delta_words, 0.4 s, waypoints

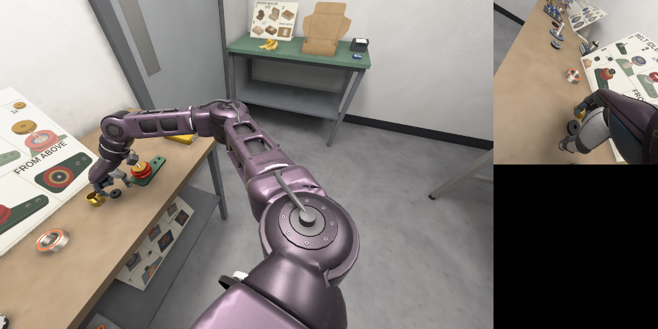R -378 431 294, 0 100 0, -85 0 -53, 30, tips 13 10 105, 13 69 106, 5 36 62, -8 34 56, -18 33 50. Base. Camera 479, 0 74 67, 100 0 0

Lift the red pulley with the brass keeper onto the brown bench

R up 24 tipaway 0 open 18t500488499i500511500m500500500r500500500l500500500 B500500500
